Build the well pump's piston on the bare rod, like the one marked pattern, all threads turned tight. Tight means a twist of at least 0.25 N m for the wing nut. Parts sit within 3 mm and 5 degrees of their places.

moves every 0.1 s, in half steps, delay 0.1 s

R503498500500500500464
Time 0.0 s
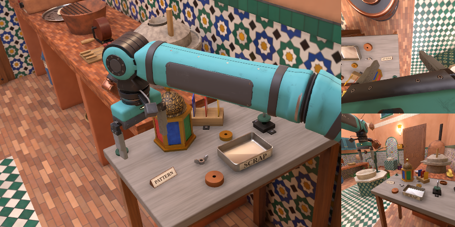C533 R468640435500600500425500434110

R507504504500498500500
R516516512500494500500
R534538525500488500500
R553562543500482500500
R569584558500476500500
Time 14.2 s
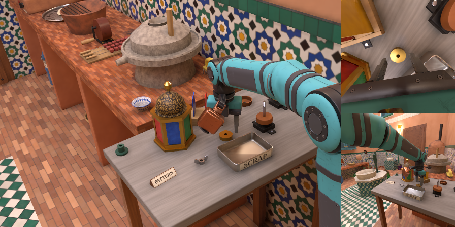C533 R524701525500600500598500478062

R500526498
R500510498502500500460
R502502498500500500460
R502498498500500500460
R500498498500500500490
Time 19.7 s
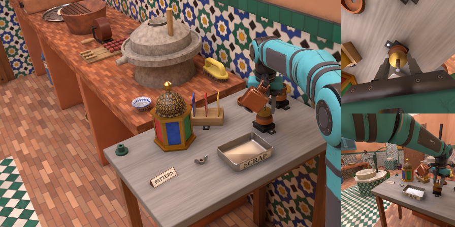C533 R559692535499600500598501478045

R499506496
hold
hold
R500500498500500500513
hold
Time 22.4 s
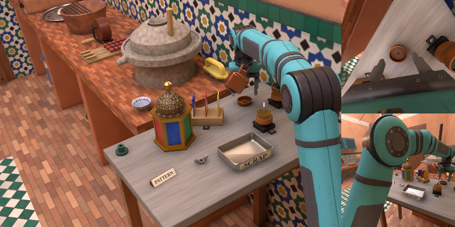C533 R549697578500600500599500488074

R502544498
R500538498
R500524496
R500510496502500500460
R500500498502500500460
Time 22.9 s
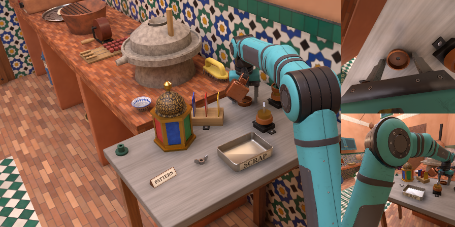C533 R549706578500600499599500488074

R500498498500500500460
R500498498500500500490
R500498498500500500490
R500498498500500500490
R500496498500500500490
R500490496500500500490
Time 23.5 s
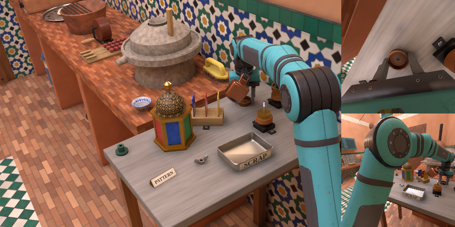C533 R549706578500600500599500488051

R501478494
R504458483500504500500
R508440469500510500500
R513424442500522500500
R519418420502534500500
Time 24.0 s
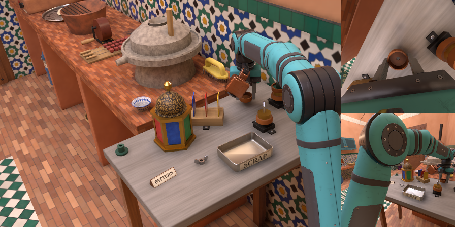C533 R550699574500600499599500484051

R523416404500544500500
R525416397500550500500
R525420397500548500500
R524426396500542500500
R522448402500528500500
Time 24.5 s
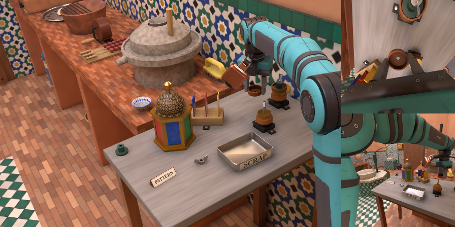C533 R555679551500600501586500449051

R522472411498516501500
R516496431498508501500
R510510456
R505510476
hold
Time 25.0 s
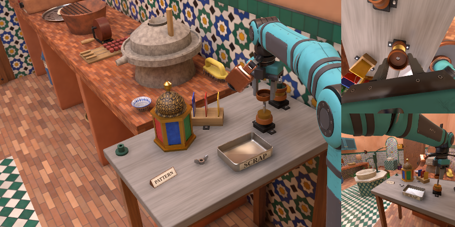C533 R559676535499600500580500440051

hold
R499498498
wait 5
R502502496506500508500
R504508495511500514500
R504508495512500513500
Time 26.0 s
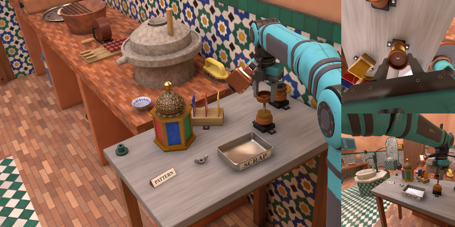C533 R559677535498600501580502440051

R500504497509500508500
R497504500
R497502500
R496502501501500502500
R497500500502500503500
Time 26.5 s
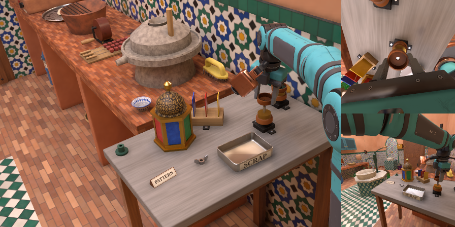C533 R559679534491599506580511441051

R499502498507500510500
R502502496512500516500
R502502496510500513500
hold
hold
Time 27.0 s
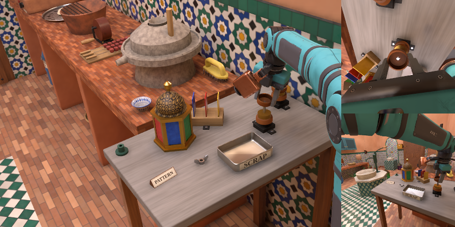C533 R559680535483598512578521441052

R500496497500500500490
R500496497500500500490
R500496497500500500490
R500498497500500500490
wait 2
R502500496496500491500
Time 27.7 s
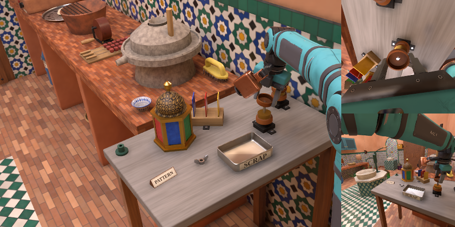C533 R559680534483598512578521441057

R504504495491500484500
R502510496490500487500
R501516494
R501520494
R502524496499500498500
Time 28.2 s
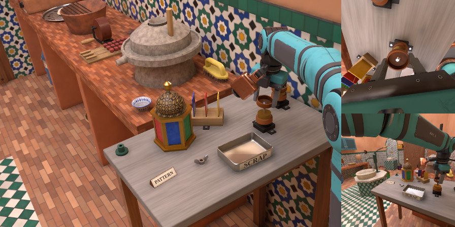C533 R559682534490599507580513441057

R502528496493500490500
R500530497487500482500
R500526497487500482500
R499518498492500489500
R499510498
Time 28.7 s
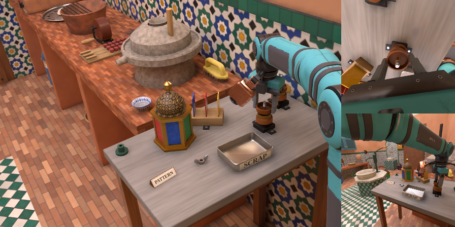C533 R559689534498600502580503440057

R499508498
hold
hold
R500500497500500500513
hold
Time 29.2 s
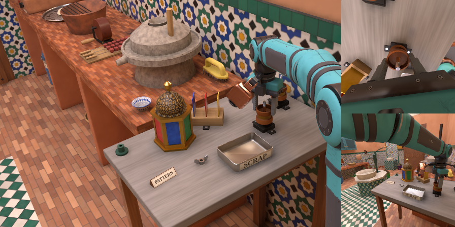C533 R559690535500600500580500440057

hold
hold
R495486494
R488464491
R469450478
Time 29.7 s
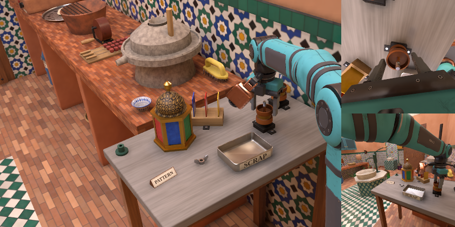C533 R559690534500600500580500440070

R442450463
R413466443500502500500
R391482427500504500500
R379492416500506500500
R375496409500506500500
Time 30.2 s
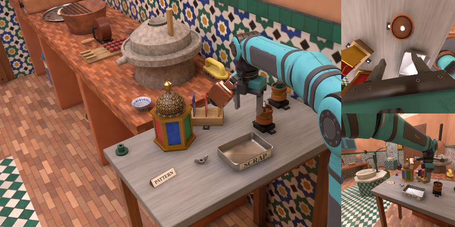C533 R541682523501600500579500439070

R375498407500506503472
R374498408500506503500
R373498413500506503500
R369498417498506501500
R364498426498506501500
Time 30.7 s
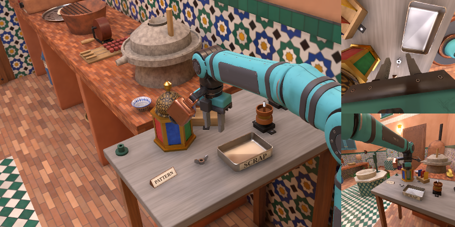C533 R511682502500600500576500435042

R358498440
R355500462500504503500
R351500486
R351500513
R352498537
